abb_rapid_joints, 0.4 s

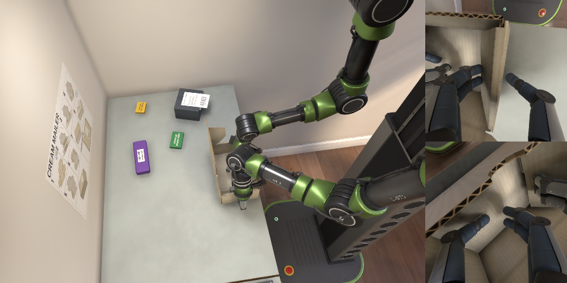R joints -3 -14 94 -13 -79 -57, 406 -177 27, 33 39 -86, 34 80 49, 23, tips 0 -20 144, 12 20 147, -12 20 146. L joints -43 11 70 -20 -101 -46, 401 -52 36, 0 -19 -98, -4 98 -19, 38, tips 0 25 144, 12 -30 146, -12 -30 146. Torso joints 780. Base. Camera 549 434 1180, -6 -54 -84, -99 13 -1
T_ROB_R: MoveAbsJ [-2.7,-13.8,94.1,-12.7,-79.2,-57.1], vmax, fine, tool0;
T_ROB_R: g_MoveTo 22.7;
T_ROB_R: Set_thumb [0.0,-19.9,144.3];
T_ROB_R: Set_index [11.5,20.1,146.9];
T_ROB_R: Set_middle [-11.5,19.7,146.3];
T_ROB_L: MoveAbsJ [-42.7,11.1,69.5,-20.3,-101.2,-45.6], vmax, fine, tool0;
T_ROB_L: g_MoveTo 38.2;
T_ROB_L: Set_thumb [0.0,25.0,144.1];
T_ROB_L: Set_index [11.5,-30.3,146.2];
T_ROB_L: Set_middle [-11.5,-30.2,146.1];
Set_torso [780.0];
Set_base [0.0,0.0,0.0];

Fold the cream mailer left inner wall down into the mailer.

T_ROB_R: MoveAbsJ [-2.4,-13.6,92.0,-12.4,-77.6,-57.2], vmax, fine, tool0;
T_ROB_R: g_MoveTo 54.5;
T_ROB_R: Set_thumb [0.0,-50.9,148.3];
T_ROB_R: Set_index [11.5,20.4,147.0];
T_ROB_R: Set_middle [-11.5,20.5,147.1];
T_ROB_L: MoveAbsJ [-41.7,9.6,72.2,-19.7,-101.0,-46.7], vmax, fine, tool0;
T_ROB_L: g_MoveTo 25.2;
T_ROB_L: Set_thumb [0.0,19.5,143.3];
T_ROB_L: Set_index [11.5,-21.9,145.3];
T_ROB_L: Set_middle [-11.5,-21.9,145.2];
Set_torso [778.9];
Set_base [0.1,0.1,0.0];
